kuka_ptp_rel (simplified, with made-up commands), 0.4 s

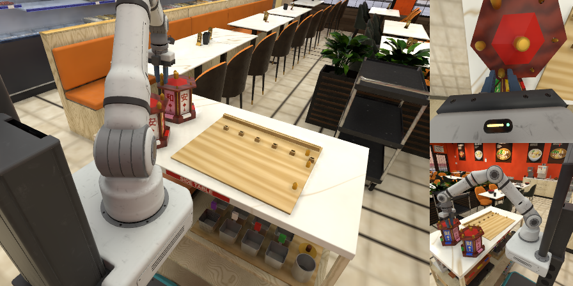R joints -31 38 83 0 59 22, 584 319 1088, 1 0 -100, 17 -99 0, 26. Torso joints 606. Base. Camera -255 -366 1528, 73 36 -58, 48 -88 6

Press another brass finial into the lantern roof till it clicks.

PTP_REL {A1 0.06, A2 -0.87, A3 -0.39, A4 0.00, A5 1.24, A6 -0.06}
GRIP(26.1)
